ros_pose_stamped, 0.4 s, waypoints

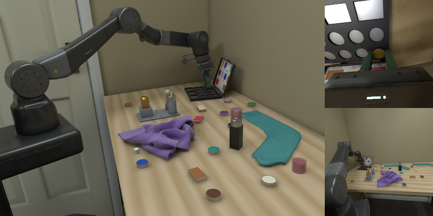R 846 -43 25, 14 -9 -99, 52 85 0, 31. Base. Camera -64 -1005 391, 52 79 -34, 82 -57 -8
pose: {position: {x: 0.8460, y: -0.0430, z: 0.0247}, orientation: {x: 0.271, y: 0.959, z: -0.024, w: 0.082}}
gripper: {position: 0.0307}
base: {forward: 0.0000, left: 0.0000, turn_left: 0.000}

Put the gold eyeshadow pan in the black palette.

pose: {position: {x: 0.8460, y: -0.0434, z: 0.0247}, orientation: {x: 0.271, y: 0.959, z: -0.022, w: 0.081}}
gripper: {position: 0.0457}
base: {forward: 0.0001, left: 0.0002, turn_left: 0.000}
